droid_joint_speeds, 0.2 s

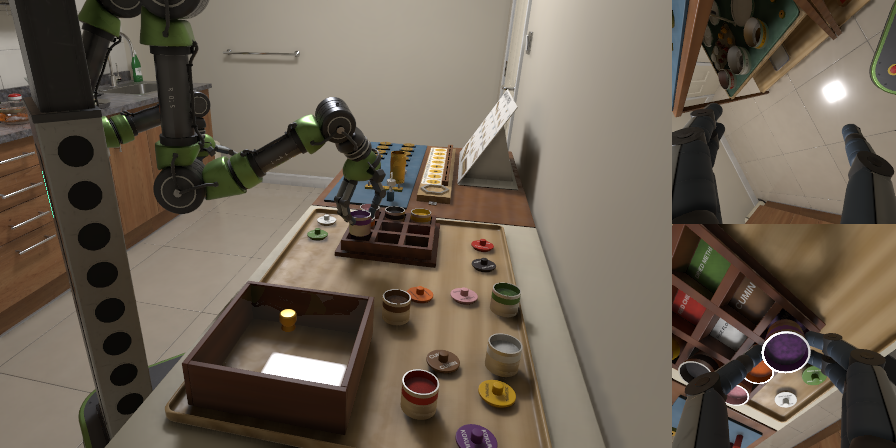R joints 29 -10 129 16 -82 157, 406 -365 95, 0 0 -100, -100 5 0, 41, tips 0 -29 145, 12 30 146, -12 30 146. L joints -1 -35 139 0 -109 1, 307 218 56, 57 0 -82, -82 0 -57, 126, tips 0 75 145, 12 -74 147, -12 -74 147. Torso joints 642. Base. Camera -215 -1165 510, 52 76 -40, 82 -57 1

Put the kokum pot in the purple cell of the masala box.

[0.00, -0.08, -0.20, 0.01, 0.27, -0.08, 0.79, 0.000, 0.000, 0.000, 0.000, 0.000, 0.000, 0.000, 0.000, 0.000, 0.00, 0.00, 0.00, 0.00, 0.00, 0.00, 0.00, 0.000, 0.000, 0.000, 0.000, 0.000, 0.000, 0.000, 0.000, 0.000, 0.000, 0.000, 0.000, 0.00]
